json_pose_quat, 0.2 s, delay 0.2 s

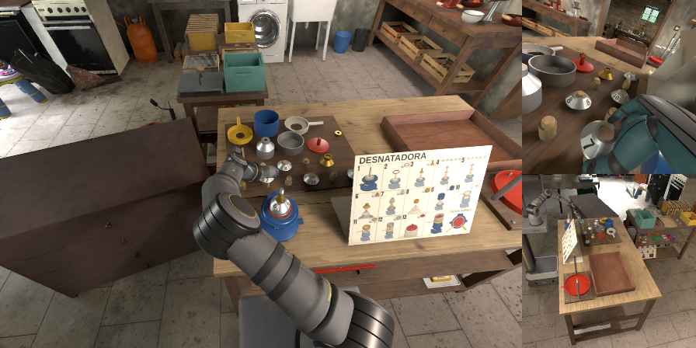R 588 74 74, 44 -1 -90, 2 -100 2, 38, tips 13 5 104, 13 74 105, 5 37 60. Base. Head -6 49. Camera 18 152 741, 66 -7 -75, -10 -99 0
{"arm": {"position": [0.588, 0.074, 0.074], "rotation": [0.008, 0.974, 0.013, 0.226], "gripper": 0.038, "thumb": [0.013, 0.005, 0.104], "index": [0.013, 0.074, 0.105], "middle": [0.005, 0.037, 0.060]}, "base": [0.000, 0.000, 0.000], "head": [-0.101, 0.852]}

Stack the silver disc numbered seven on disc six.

{"arm": {"position": [0.541, 0.068, 0.168], "rotation": [0.024, 0.973, -0.060, 0.222], "gripper": 0.035, "thumb": [0.013, 0.006, 0.104], "index": [0.013, 0.072, 0.105], "middle": [0.005, 0.037, 0.061]}}
